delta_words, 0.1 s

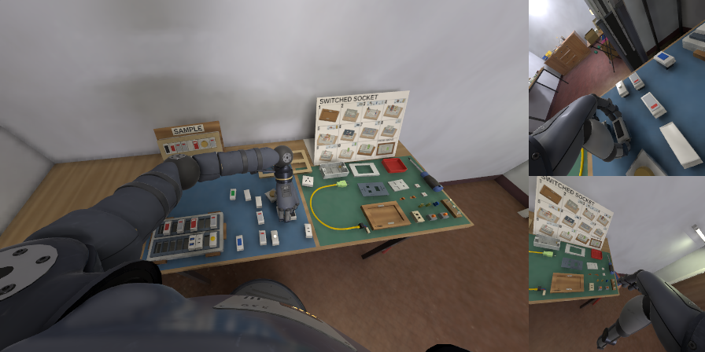R 528 305 122, 0 100 0, 46 0 89, 96, tips 15 -12 123, 21 106 124, 4 106 125, -13 107 122, -28 104 102. L 63 626 301, -1 100 0, -19 0 98, 48, tips 15 -15 125, 24 -78 125, 7 -78 125, -10 -40 66, -22 -39 60. Base. Camera 656, 0 80 60, 100 0 0

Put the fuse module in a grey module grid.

R right 0 L right 0 close 16t500494499i500503500m500502499r500500498l501500498 B500500500
